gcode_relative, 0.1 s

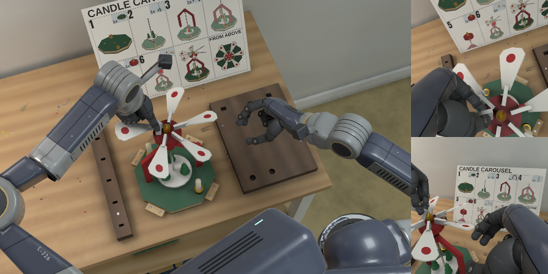R 430 -163 266, 10 67 -74, 99 0 14, 29, tips 15 25 124, 24 69 125, 6 69 125, -10 40 66, -21 39 59. L 525 26 244, -40 -28 -87, -87 -18 46, 0, tips 16 -38 125, 16 -55 126, 7 -44 67, -10 -42 60, -22 -41 54. Base. Camera -37 88 1307, 42 -14 -90, -32 -95 -1

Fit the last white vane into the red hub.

T1 G91 G1 X0.0 Y0.0 Z0.0 A0.0 B0.0 C0.0 S29.7
T2 G91 G1 X-1.2 Y0.1 Z-0.3 A-1.9 B-3.2 C-0.2 S0.3
